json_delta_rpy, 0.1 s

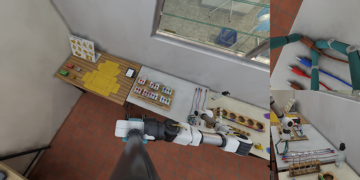R 141 -655 13, -16 5 -99, 92 -34 -17, 23, tips 0 -41 199, 6 4 199, -6 3 200. Base. Camera 27 -9 1207, 36 3 -93, 8 -100 -1

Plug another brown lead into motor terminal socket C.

{"arm": {"position": {"x": -0.3, "y": 0.3, "z": 1.2}, "rotation": {"roll": 1.2, "pitch": 3.9, "yaw": 0.1}}}
